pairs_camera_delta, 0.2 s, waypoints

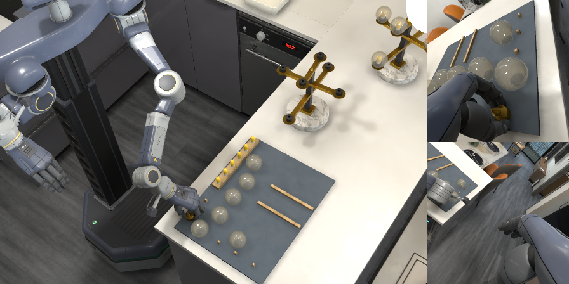R -456 87 1501, 8 59 80, 85 38 -37, 96, tips 15 -12 123, 21 106 124, 4 106 125, -13 107 122, -28 104 102. L -79 246 1806, 8 59 81, -99 -4 13, 21, tips 15 -28 125, 24 -64 126, 6 -64 126, -10 -40 67, -22 -39 60. Base. Camera 1614, -8 -59 -80

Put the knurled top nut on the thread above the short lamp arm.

R: position x=+0 y=+0 z=+0 | L: position x=+0 y=+0 z=+0 grip=-15 thumb thumb_x=+1 thumb_y=-8 thumb_z=-2 index index_x=-1 index_y=+4 index_z=-2 middle middle_x=+0 middle_y=+3 middle_z=+0 ring ring_x=+0 ring_y=+0 ring_z=-2 little little_x=+0 little_y=+1 little_z=-1 | base forward=+0 left=+0 turn_left=+0.0
